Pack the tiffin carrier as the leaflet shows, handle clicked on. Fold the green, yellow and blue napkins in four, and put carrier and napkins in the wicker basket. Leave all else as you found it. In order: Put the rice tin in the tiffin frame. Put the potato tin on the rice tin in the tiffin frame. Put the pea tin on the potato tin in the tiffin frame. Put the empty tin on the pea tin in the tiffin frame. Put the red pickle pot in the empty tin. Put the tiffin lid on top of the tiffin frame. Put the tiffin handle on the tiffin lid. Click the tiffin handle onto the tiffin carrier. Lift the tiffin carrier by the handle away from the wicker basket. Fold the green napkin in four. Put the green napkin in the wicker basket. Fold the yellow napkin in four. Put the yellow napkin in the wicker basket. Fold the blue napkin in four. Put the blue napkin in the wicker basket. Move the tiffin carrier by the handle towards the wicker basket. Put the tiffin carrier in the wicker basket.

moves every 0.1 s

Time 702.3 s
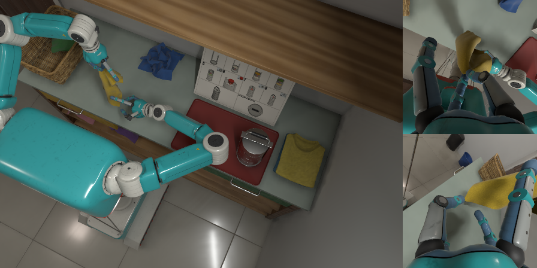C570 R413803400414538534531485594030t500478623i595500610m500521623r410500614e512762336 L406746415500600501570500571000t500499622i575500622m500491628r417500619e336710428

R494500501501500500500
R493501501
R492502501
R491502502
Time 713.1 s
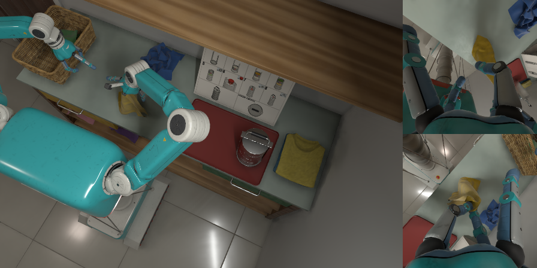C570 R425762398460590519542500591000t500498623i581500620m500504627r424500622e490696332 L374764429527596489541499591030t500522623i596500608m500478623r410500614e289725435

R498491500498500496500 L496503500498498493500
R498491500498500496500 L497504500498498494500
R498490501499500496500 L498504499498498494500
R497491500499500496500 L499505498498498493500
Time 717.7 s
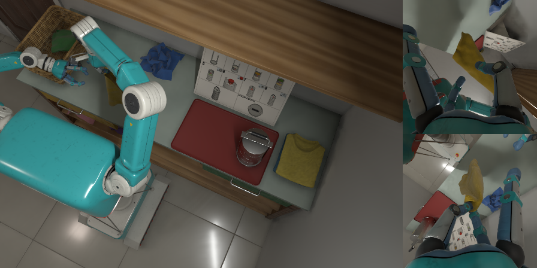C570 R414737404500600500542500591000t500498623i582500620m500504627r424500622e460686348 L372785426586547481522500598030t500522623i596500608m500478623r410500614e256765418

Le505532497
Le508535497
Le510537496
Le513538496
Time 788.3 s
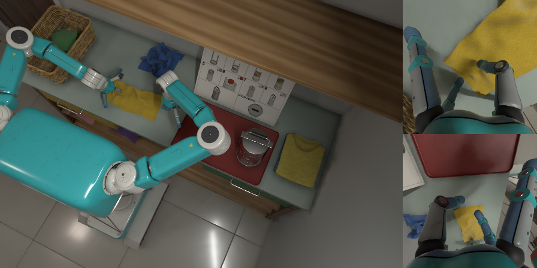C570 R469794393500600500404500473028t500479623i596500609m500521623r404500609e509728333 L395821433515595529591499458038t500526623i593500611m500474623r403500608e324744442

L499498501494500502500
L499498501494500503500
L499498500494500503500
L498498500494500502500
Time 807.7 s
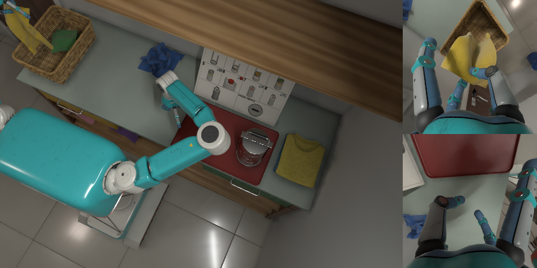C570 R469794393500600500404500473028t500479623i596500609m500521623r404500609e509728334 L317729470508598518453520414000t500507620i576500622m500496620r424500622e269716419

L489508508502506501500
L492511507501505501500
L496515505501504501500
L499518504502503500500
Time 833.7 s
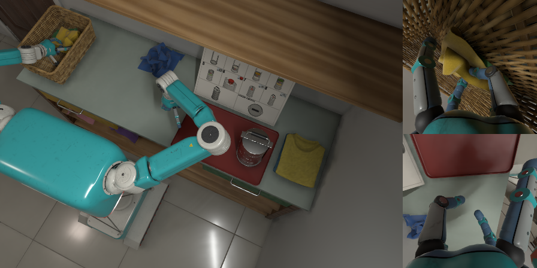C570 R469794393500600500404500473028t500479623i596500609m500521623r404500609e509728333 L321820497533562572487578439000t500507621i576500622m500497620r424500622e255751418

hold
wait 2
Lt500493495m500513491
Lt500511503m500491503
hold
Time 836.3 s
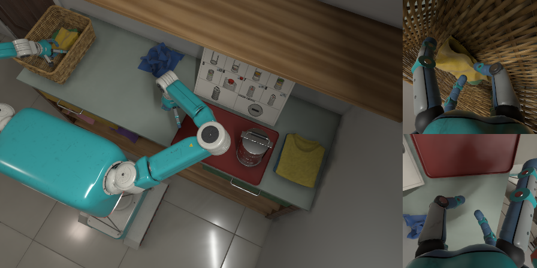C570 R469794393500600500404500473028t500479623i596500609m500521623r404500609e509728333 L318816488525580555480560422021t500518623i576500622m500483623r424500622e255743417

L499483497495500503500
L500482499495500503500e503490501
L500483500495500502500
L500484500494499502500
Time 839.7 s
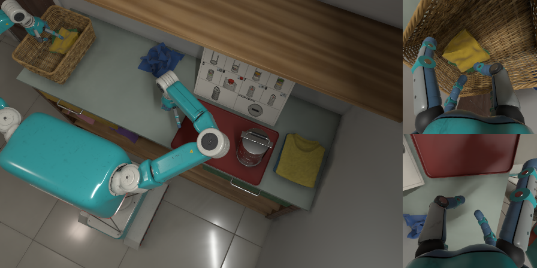C570 R469794393500600500404500473028t500479623i596500609m500521623r404500609e509737332 L319790489511597524475526407021t500518623i576500622m500483623r424500622e264744423

L500500499
hold
Rt500501500m500499500 Li505500497m500499501r495500497
R499499500t500503499m500495498 L501497499499499500500i516500491r484500490
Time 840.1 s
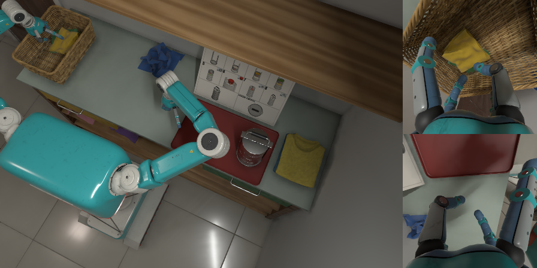C570 R469794393500600500404500473027t500480623i596500609m500521623r404500609e509737332 L319790488511597523476525406022t500518623i578500621m500483623r423500621e264744423

R499499502500501500500t500512495i498500501m500483492r502500501 L502495498498497500500m500499500
R499499503500503500500t500504498i500500499m500493497r500500499 L505493497498494499500i513500491r487500491
R499499504500504500500t500511495i498500502m500485493r502500501 L507491497497492499500i507500494r492500494
R498498505500504500500t500499501i501500499m500502502r497500498 L508489496496490500500r495500496
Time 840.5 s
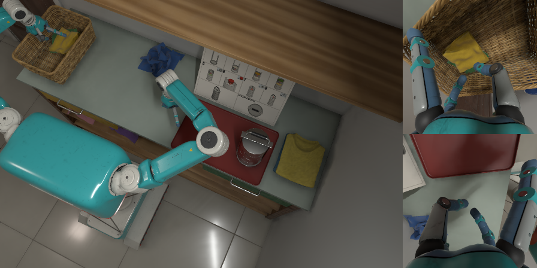C570 R469794395500600500403500477005t500489619i595500609m500508618r408500612e508737334 L321787487509597520485522403022t500518623i591500613m500482623r407500611e266744424

R498498506500504500500t500506498i498500502m500493497r499500499 L509488496496489500500i505500495
R498499507500505500500t500492504i501500499m500511506 L509487495496488499500r497500498
R498499507501505500500r497500497 L510487495495488499500
R498499507501505500500i502500498r497500497 L511488495495488500500
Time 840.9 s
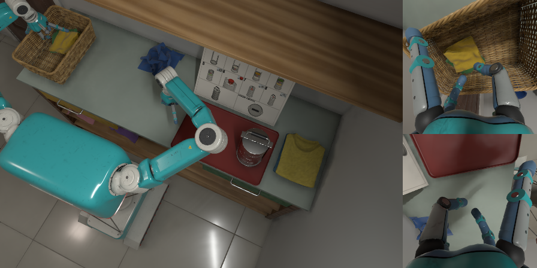C570 R468794398500600500401500484017t500484622i594500611m500515622r409500613e507737337 L326783485507599515503515401023t500518623i592500612m500482623r403500608e270742427

R497499507500506500500i503500497r498500498 L513491495496488500500
R497500508500507500500i503500497r498500498 L514493494497488500500
R497500509500507500500i502500498 L515495494497488500500
R497501509500507500500r496500497 L517497493497488500500
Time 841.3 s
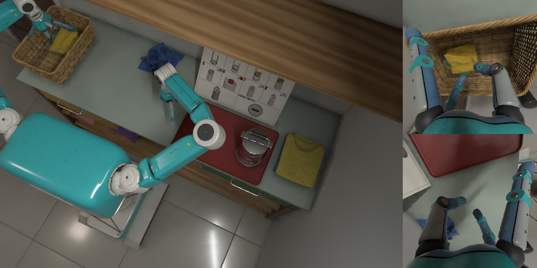C570 R467795402500600500400500495022t500482623i593500612m500518623r410500614e506737340 L332780483505599511521510403023t500518623i592500612m500482623r403500608e276741430

R497501509500507500500 L518499493498487500500
R496501508501507500500i502500498 L518499493498487500500
R496500508501508500500i505500496r497500497 L518498493498487500500
R496500509500508500500r497500497 L519498493498488500500
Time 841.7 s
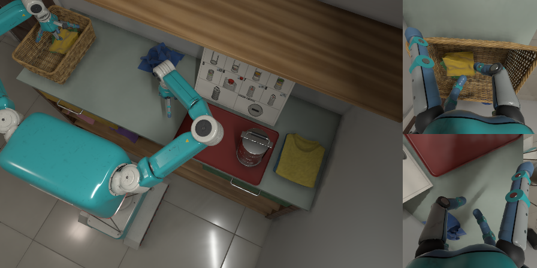C570 R466795406500600500400500506022t500482623i592500612m500518623r407500611e504737344 L340780480502600508540507408023t500518623i592500612m500482623r404500608e281740433

R496501510500507500500r497500497 L519499493498488500500
R497501509500507500500r498500498 L518499493498487500500
R497501508500508500500 L518498493498487500500e514495504
R496500508500508500500 L518498493498488500500
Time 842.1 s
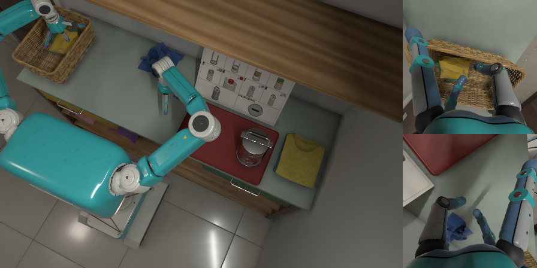C570 R464797410500600499402500517022t500482623i596500609m500518623r408500612e502738348 L348780477501600505556504417023t500518623i592500612m500482623r404500608e287739435

R496500509501507500500r496500496e493498509 L518498493498488500500
R496500510501507500500e493497508 L518499493498488500500
R497501509500507500500 L518499493498487500500
R497502509500508500500 L519500494498487500500
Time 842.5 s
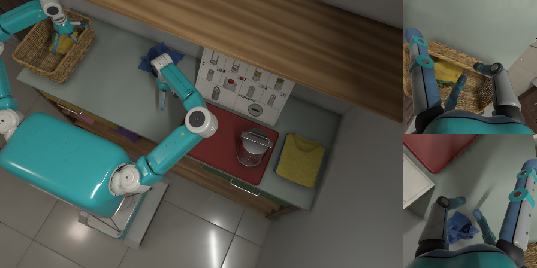C570 R463797415500600500404500528022t500482623i596500609m500518623r408500612e499737352 L356780474500600502571501430023t500518623i592500612m500482623r404500608e294738437

R497502510500508500500 L520501494498488500500
R497502511501507500500 L520504495499488500500
R497502511501507500500 L520506496499487500500
R498503511500507500500 L521508497500487499500
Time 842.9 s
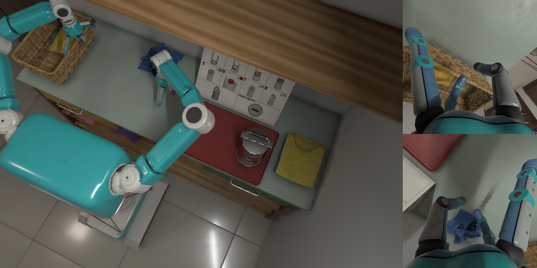C570 R462799420500600500408500539022t500482623i596500609m500518623r408500612e497738356 L365783473500600500583500444023t500518623i592500612m500482623r404500608e301739439

R497504512500507500500 L523509497500487499500
R497504513500507500500 L523510497500487500500
R498503513500507500500 L523510497500488500500
R498503512500507500500 L522510498501488500500
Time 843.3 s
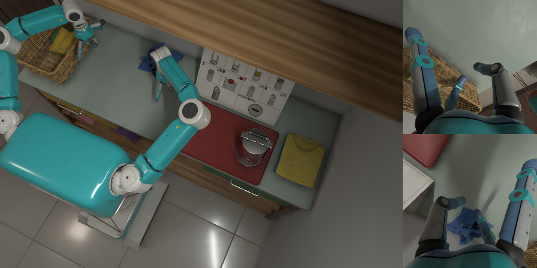C570 R461801426500600500412500548022t500482623i596500609m500518623r408500612e493740360 L376788472500600500592499461023t500518623i592500612m500482623r404500608e309740441

R498504512501507500500 L522510497501487500500
R498504512501506500500 L522510497500487500500
R498503513500506500500 L522510497500487500500
R497503513500507500500 L522510498500487500500
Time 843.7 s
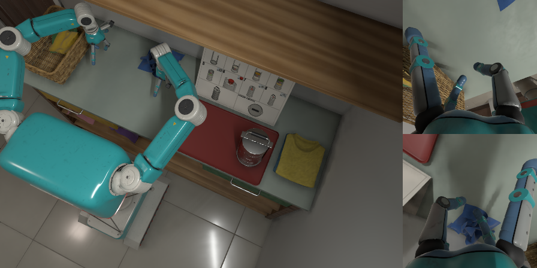C570 R460803432499600500418500557022t500482623i596500609m500518623r408500612e490742365 L385793471500600500598500480023t500518623i592500612m500482623r404500608e318742441

R497504512500507499500 L522510498500488500500e522502499
R498504512501507499500 L523510497500488500500
R498504513501507500500 L523509497501487500500
R498503513500507500500 L522510497501487500500
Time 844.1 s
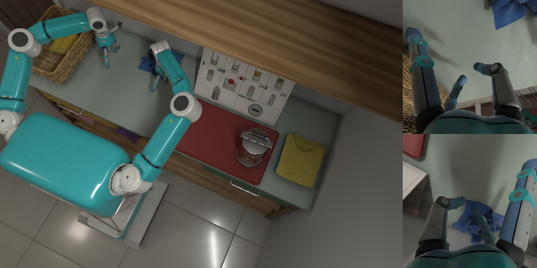C570 R460806437500600500424500565022t500482623i596500609m500518623r408500612e486745369 L395798470500600500600500499023t500518623i592500612m500482623r404500608e328744441

R497503512500507500500 L522510497501488500500
R497504512501507500500e488502509 L522511498500488499500
R498506512501506500500 L522512498500489499500
R499508511500505500500 L521514498500491500500
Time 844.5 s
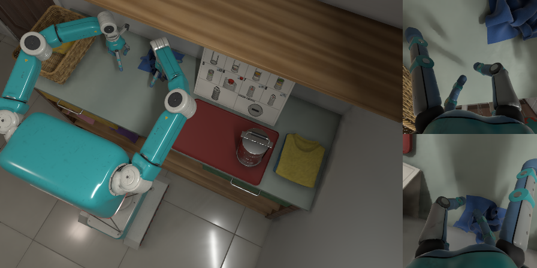C570 R459809443500600500431500572022t500482623i596500609m500518623r408500612e481747373 L405804469500600500599500516023t500518623i592500612m500482623r404500608e338747439

R499511510500505500500 L521516499501492500500
R500512510500505500500 L521518499501493500500
R500513509500505500500 L520519499500494500500
R500514509501504500500 L520519499500495500500
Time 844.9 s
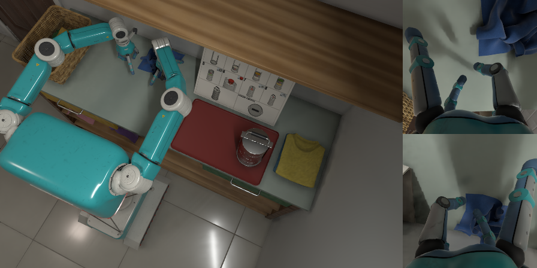C570 R459815448499600500437500577022t500482623i596500609m500518623r408500612e476752377 L414812469500600500596500527023t500518623i592500612m500482623r404500608e348753436

R500514509501504499500 L520520499500495500500
R500513508500504499500 L518518499501495500500
R499511507500504500500 L515515500501495500500
R500508505 L512511500
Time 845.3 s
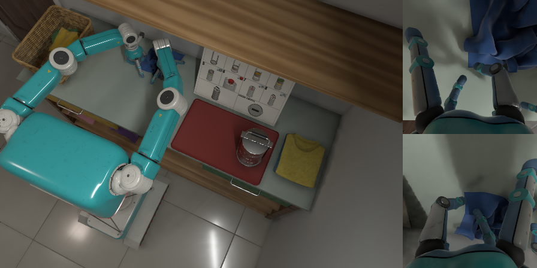C570 R459821451500600500441500581022t500482623i596500609m500518623r408500612e472757380 L422820469500600500594500533023t500518623i592500612m500482623r404500608e360761431

R500505503501502500500 L509508499500498499500
R499502502 L505503499
hold
hold
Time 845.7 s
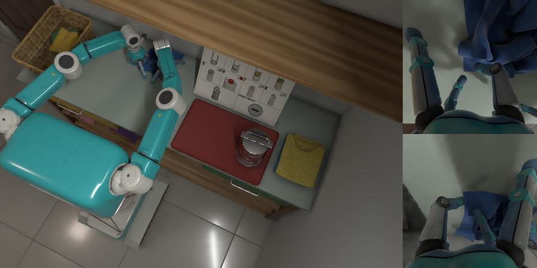C570 R459822452500600500442500582022t500482623i596500609m500518623r408500612e471759381 L424822469501600500594499535023t500518623i592500612m500482623r404500608e364764428

hold
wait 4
R500500499 L499499499
R500501499 L499501499
R500502499 L499503499
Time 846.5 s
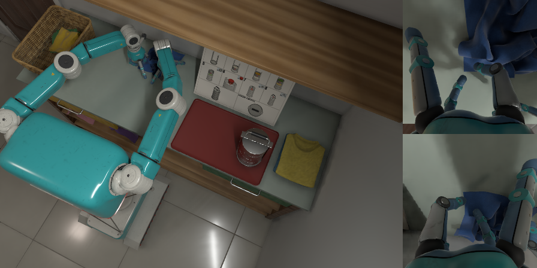C570 R459823452500600500442500582022t500482623i596500609m500518623r408500612e471759381 L423822469501600500594499535023t500518623i592500612m500482623r404500608e363764428

R499503499 L500504499
R499505499 L500504499
R498506498499500500500 L500505499501500499500
R499506498 L499506499
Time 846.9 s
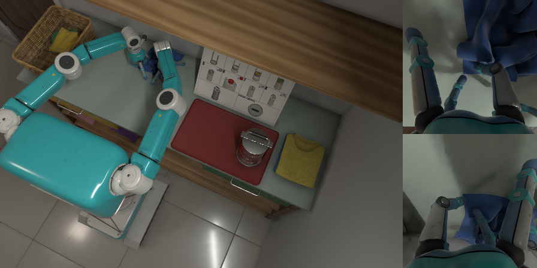C570 R459825452500600500442500582022t500482623i596500609m500518623r408500612e470760381 L424825469501600501594499535023t500518623i592500612m500482623r404500608e363765428

R499505499 L499505499
R499504499 L500504499
R499503499 L500503499
R499502499 L499502499
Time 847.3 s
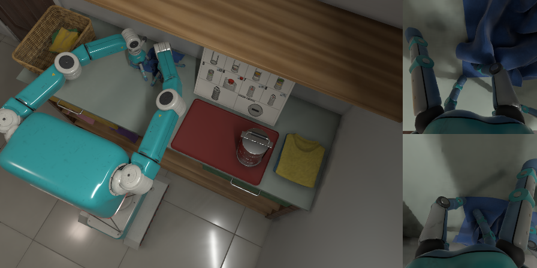C570 R458828452500600500442500582022t500482623i596500609m500518623r408500612e470762381 L424827469502600501594498535022t500518623i592500612m500482623r404500608e363766429

R499501499 L499501499
hold
hold
Rm500501500 L499501499500499499500m500499501
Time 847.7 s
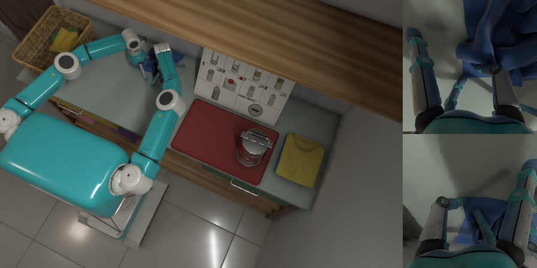C570 R458828452500600500442500582022t500482623i596500609m500517623r408500612e470762381 L424827469502600501594498535023t500518623i592500612m500482623r404500608e362766429

R500500499 L499501499501499498500
L499501499501500498500t500499499
R500501499
L500501500500500499500
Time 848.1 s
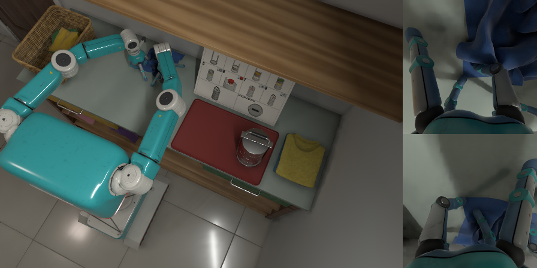C570 R458828452500600500442500582022t500482623i596500609m500518623r408500612e470762381 L423827469504600502594496535021t500518623i592500612m500483622r404500608e360765431

hold
Lt500501501m500498502
Rm500501501 Li502500498
Rt500503501m500497501 Lt500497500i504500496m500502501
Rt500504500m500496500 Lt500495500m500504501
Rt500505500m500495500 Lt500495500m500505500
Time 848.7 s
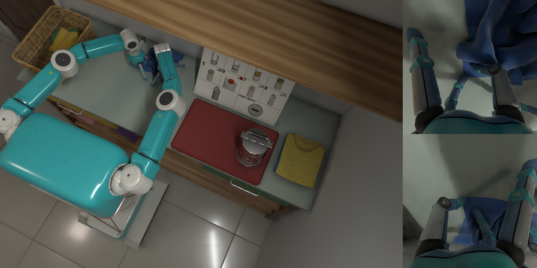C570 R458828452500600500442500582019t500484623i596500609m500517623r408500612e470762381 L423827469504600502593495535018t500516623i592500612m500484623r404500608e359765431

Rt500506500m500495500 Lt500495500m500505500
Rm500495500 L501502499t500495500m500505500
Rt500505500m500495500 Lt500495500
R500501500t500505500m500495500 Lt500495500m500504501
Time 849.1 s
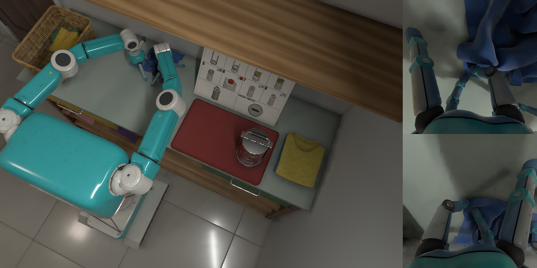C570 R458828452500600500442500582008t500490623i596500609m500511623r408500612e470762381 L423827469504600502593495535006t500510623i592500612m500490622r404500608e359765431

Rt500505500m500495500 Lt500495500m500504501
Rt500505500m500495500 Lt500495500m500504501
Rt500505500m500495500 Lt500495500m500504501
Rt500505500m500494501 Lt500494499m500506502
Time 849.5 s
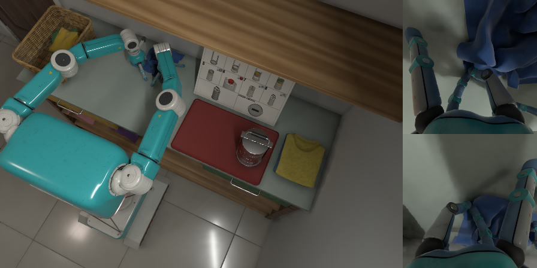C570 R458828452500600500442500582000t500494624i596500609m500508624r408500612e470762381 L423827469504600502593495535000t500505624i592500612m500495623r404500608e359765431

Rt500503499m500496499 Lt500494499m500506502
Rt500514491i499500501m500481488r497500498 Lt500492496i503500497m500511496
Rt500526482i497500503m500467473r500500499 Lt500480487i501500499m500525481r503500502
Rt500532475i494500505m500461462r503500502 Lt500470477i499500501m500538466r505500504
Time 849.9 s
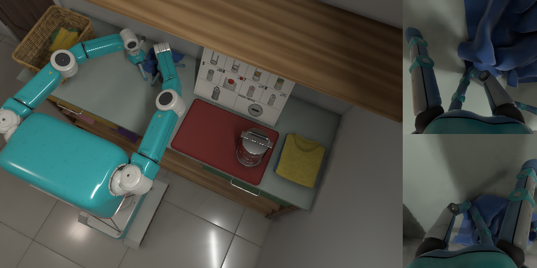C570 R458828452500600500442500582000t500494625i595500610m500507624r407500611e470762381 L423827469504600502593495535000t500505625i592500612m500497626r404500609e359765431

Ri493500505m500461463r505500504 Lt500469474i497500503m500541461r505500505
Rt500531475i494500505r505500504 Lt500470475i496500503m500540462r505500504
Ri495500504r506500504 Li495500503m500541462r505500504
Ri494500504r506500504 Lt500471476i496500503r507500505
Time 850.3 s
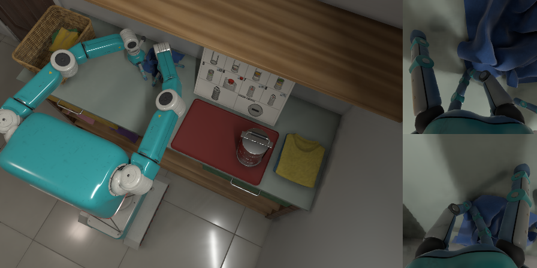C570 R458828452500600500442500582000t500495625i588500615m500507624r412500615e470762381 L423827469505600502593495535000t500503624i588500616m500497626r412500615e359765431

Ri496500503r506500504 Li495500503
Rr506500503 Li495500503m500541461
Ri498500501r505500503 Li497500502
Ri499500500 Li497500502
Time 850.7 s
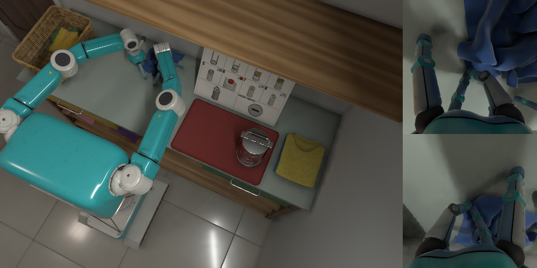C570 R458828452500600500442500582000t500495625i584500618m500507624r420500620e470762381 L423827469505600502593495535000t500503624i582500619m500497626r418500619e359765431

Ri501500500r504500502
Ri498500501r503500501 Li499500500
R500501499i496500502r502500501 L500503499
R500500499i496500502r502500501 L500502499
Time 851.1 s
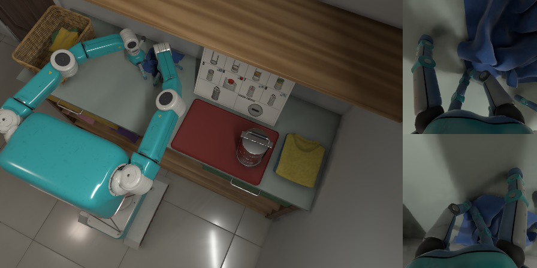C570 R458828452500600500442500582000t500495625i581500620m500507624r423500621e470762381 L423827469505600502593495535000t500503624i581500620m500497626r418500619e359765431

R500497499 L500499499i498500501
R500494499i497500501 L499496499i496500502
R500491499i497500501 L499493499
R500489498i497500501 L499490498500500500500
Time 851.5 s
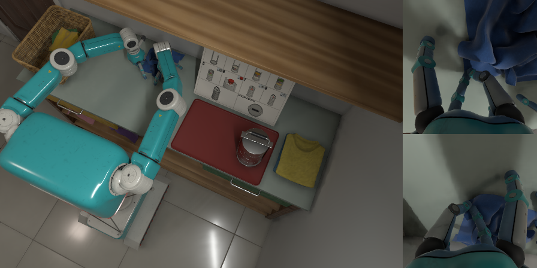C570 R458826451500600499442500582000t500495625i577500621m500506624r424500622e471761381 L423825469504600502593495535000t500502624i578500621m500496626r418500619e359764432

R500489497i497500501 L499490498500500501500i498500501
R500490497e502491498 L498490498i498500501
R500490497 L497491497499500502500t500501499i500500499m500502498r496500497
R500490496 L496490497499500502500t500502499i509500495m500500497r492500494
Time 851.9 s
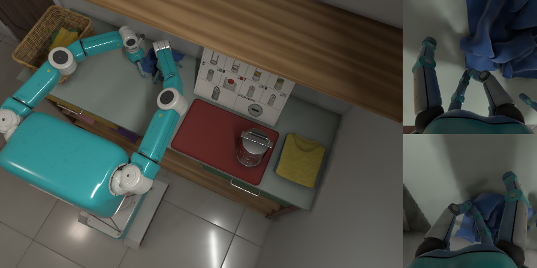C570 R458822450500600500442500582000t500495625i575500622m500506624r424500622e472757380 L422822468502600501594498535000t500504624i576500621m500495626r418500619e358761431

R499491496 L498492497499500502500i514500492r489500492
R500492497 L498492498t500495496i511500494m500508493r491500493
R500494497 L498494497500500501500t500496497i504500498m500506495r494500495
R500495497 L498495498500500501500m500506496
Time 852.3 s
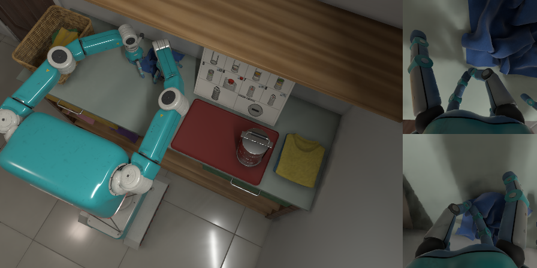C570 R458819449500600500442500582000t500495625i575500622m500506624r424500622e473755379 L422819467500600501594499535000t500504622i588500615m500495624r412500615e358760431

Li500500499
Li502500498r497500498
hold
hold
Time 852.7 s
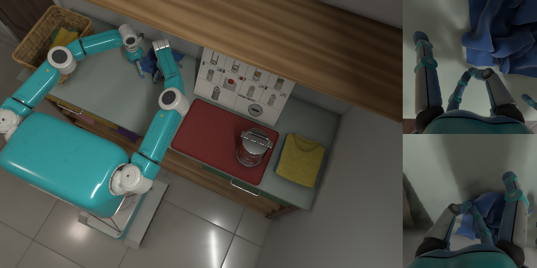C570 R458819449500600500442500582000t500495625i575500622m500506624r424500622e474755379 L422819467500600500594500535000t500504622i586500616m500495623r411500615e359760431

Lm500505497
Lt500498498
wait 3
R499497499 L499498499
R499491499e503508499 L499492499e501495499
R499483499e504512498 L500483499e503489496
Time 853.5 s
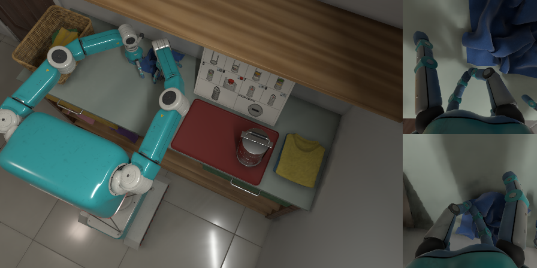C570 R458817449500600499442500581000t500495625i575500622m500506624r424500622e474756379 L421818467500600500594500535000t500505622i586500616m500495623r410500614e358759431

R500477499e501508498 L500476498e504483494
R500475499e497503499 L499474498t500498499e504481494
R499476500e495500499 L499476500e505482493
R499482499e493501500 L500482499m500504498e505485494
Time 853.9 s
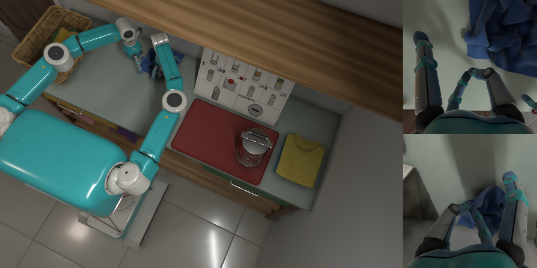C570 R458807449500600500442500582000t500495625i575500622m500506624r424500622e473758378 L421807467500600500594500535000t500505622i586500616m500495623r410500614e360751429

R500490499e493506500 L500489499
Re495509500 L499496499500500500500
hold
hold
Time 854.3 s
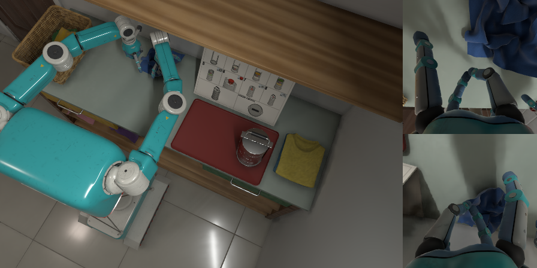C570 R458806449500600499442500582000t500495625i575500622m500506624r424500622e471760378 L421806467500600500594500535000t500505622i586500616m500495623r410500614e360748428

hold
L500497499
hold
L500498499i506500496
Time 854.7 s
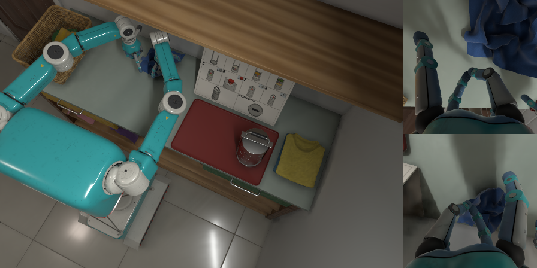C570 R458805449500600500442500582000t500495625i575500622m500506624r424500622e471760378 L422805467500600500594500535000t500505622i586500616m500495623r410500614e361748428

R499496498500501500500 L496496498500499500500t500504500i506500495m500498499r498500499
R498492496500502500500 L493493498500497500500t500513501i505500497m500488501r496500497
R497488494500504500500 L489490497500494500500t500519501i509500493m500481501r494500495
R496486492500505500500 L486489496500492500500
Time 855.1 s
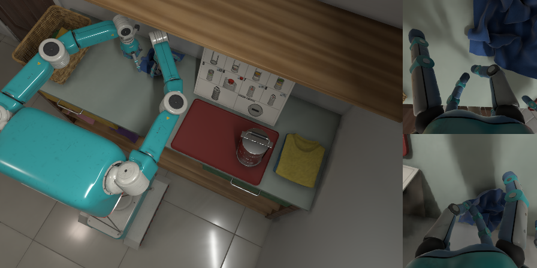C570 R458803448500600500445500583000t500495625i575500622m500506624r424500622e473759378 L419803466500600500592500540015t500515623i591500613m500487623r407500612e356746431

R495485490500505500500 L484487495500491500500i505500495m500489500
R495484490501505500500 L483486495500491500500t500502500i502500498
R495482490501506500500 L482485495500490500500
R495482490500506500500e508491496 L481485495500490500500t500499500m500500499
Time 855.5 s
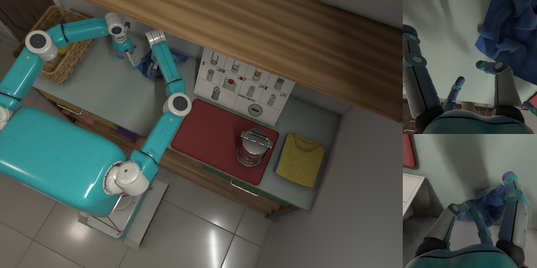C570 R456796444500600500452500588000t500495625i575500622m500506624r424500622e476758376 L412798465500600501585500552034t500524623i596500609m500477623r404500609e345740436

R495482490500506500500e509486496 L481485495500490500500t500499500m500501500
R495482490500506500500e508485496 L482485494499490500500
R495482489500507500500e508486495 L483485494499490500500t500499500
R495482489500507500500e507484496 L483486494499491499500
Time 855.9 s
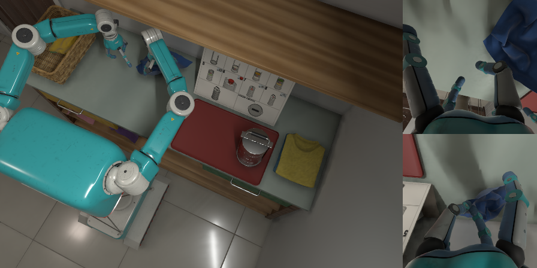C570 R454789440501600500460500592000t500495625i575500622m500506624r424500622e480752374 L404792463500600500576500564032t500523623i596500608m500477623r404500609e336735438

R495482489500507500500e507483495 L484487493499491498500m500501500
R494482488500508501500e507483495 L485487492498492497500
R494482487500508501500e508482494 L486488491497493496500
R494482486500509500500e507484493 L487489490497493496500
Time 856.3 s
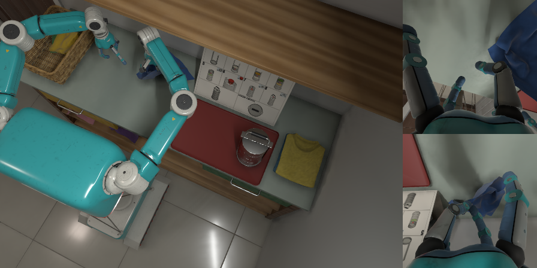C570 R451782435500600500471500596000t500495625i575500622m500506624r424500622e483745372 L398787460505600497568499573031t500522623i596500608m500478623r404500609e326732440

R494482486500510500500e505485495 L488490488496493495500t500499500
R494481486500510500500e504483495 L489489488496493494500
R494482486500510500500e504483494 L488491488496493494500
R493483486500509500500e504484493 L488491488496493494500
